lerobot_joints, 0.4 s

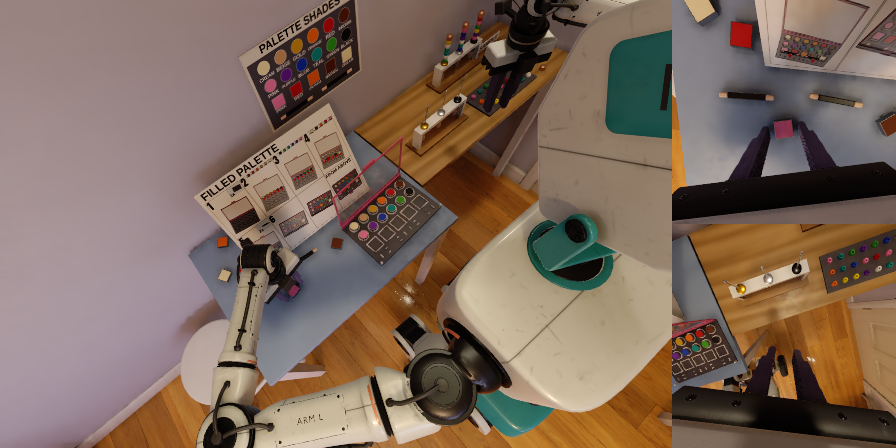R joints 120 67 -99 108 -73 104 -114, 400 -340 231, 0 0 -100, -41 -91 0, 30. L joints 85 69 -95 107 85 -81 54, 421 355 24, 0 0 -100, 26 -97 0, 50. Torso joints 280. Base. Camera 115 289 857, 41 -16 -90, -60 -79 -13
{"right_j1.pos": 119.7, "right_j2.pos": 67.2, "right_j3.pos": -98.6, "right_j4.pos": 107.7, "right_j5.pos": -72.9, "right_j6.pos": 104.3, "right_j7.pos": -113.7, "right_grip.pos": 23, "left_j1.pos": 85.1, "left_j2.pos": 69.2, "left_j3.pos": -95.4, "left_j4.pos": 107.5, "left_j5.pos": 85.3, "left_j6.pos": -81.2, "left_j7.pos": 53.8, "left_grip.pos": 39, "t1.pos": 279.5, "forward.pos": 0.0, "left.pos": 0.0, "turn_left.pos": 0.0}

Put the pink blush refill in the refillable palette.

{"right_j1.pos": 119.7, "right_j2.pos": 67.2, "right_j3.pos": -98.6, "right_j4.pos": 107.7, "right_j5.pos": -72.9, "right_j6.pos": 104.3, "right_j7.pos": -113.7, "right_grip.pos": 23, "left_j1.pos": 84.7, "left_j2.pos": 69.1, "left_j3.pos": -95.5, "left_j4.pos": 107.3, "left_j5.pos": 84.9, "left_j6.pos": -80.7, "left_j7.pos": 53.9, "left_grip.pos": 21, "t1.pos": 279.5, "forward.pos": 0.0, "left.pos": 0.0, "turn_left.pos": 0.0}
